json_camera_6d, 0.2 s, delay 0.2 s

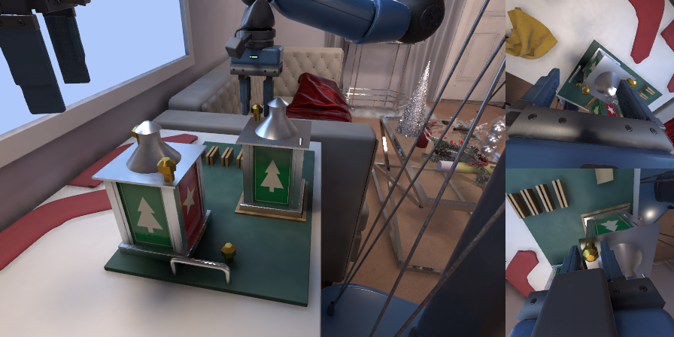R 8 -125 605, 1 86 51, 97 12 -21, 36. L -209 -92 316, -3 85 53, -23 -52 82, 94. Base. Camera 1179, 0 -86 -51
{"right": {"position": [0.008, -0.125, 0.605], "rotation": [0.240, -0.498, 0.833, 0.971, 0.118, -0.209], "gripper": 0.036}, "left": {"position": [-0.209, -0.092, 0.316], "rotation": [-0.972, 0.098, -0.214, -0.233, -0.523, 0.820], "gripper": 0.094}, "base": [0.000, 0.000, 0.000]}

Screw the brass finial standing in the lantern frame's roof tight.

{"right": {"position": [0.009, -0.125, 0.605], "rotation": [-0.605, -0.406, 0.685, 0.796, -0.315, 0.517], "gripper": 0.036}, "left": {"position": [-0.209, -0.092, 0.316], "rotation": [-0.972, 0.098, -0.214, -0.233, -0.523, 0.820], "gripper": 0.094}, "base": [0.000, 0.000, 0.000]}
